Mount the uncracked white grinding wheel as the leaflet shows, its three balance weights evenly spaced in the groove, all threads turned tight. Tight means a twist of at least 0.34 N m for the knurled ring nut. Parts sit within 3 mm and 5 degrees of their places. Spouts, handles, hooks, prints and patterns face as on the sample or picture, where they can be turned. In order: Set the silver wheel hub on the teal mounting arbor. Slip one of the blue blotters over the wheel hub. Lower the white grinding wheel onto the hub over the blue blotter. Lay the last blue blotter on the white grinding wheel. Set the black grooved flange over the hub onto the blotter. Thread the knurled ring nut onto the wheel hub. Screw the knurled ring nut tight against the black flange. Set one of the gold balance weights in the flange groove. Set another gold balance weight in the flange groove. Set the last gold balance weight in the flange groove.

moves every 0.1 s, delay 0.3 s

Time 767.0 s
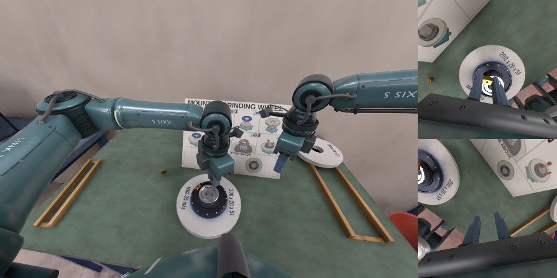C538 R549581321501600500561499579031e607509276 L504594315499600500544500410021e429538319

L500503500
hold
hold
hold
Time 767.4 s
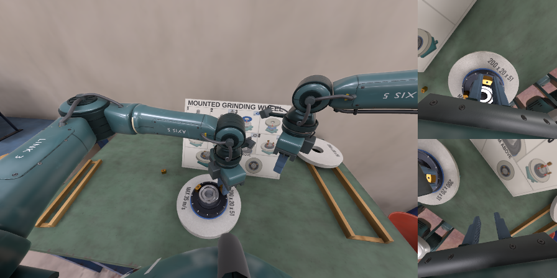C538 R549582321501600500561499579031e607509276 L509599313499600500539500408021e435540320

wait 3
L500501500
L499504501500499499500
L499506501
L499506500
L500504500
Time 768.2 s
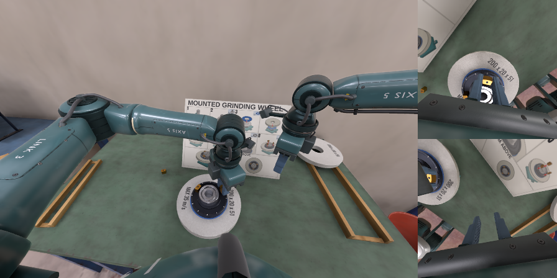C538 R549582321501600500561499579031e607509276 L509599313499600500539500408021e435540320

L500503500
hold
hold
hold
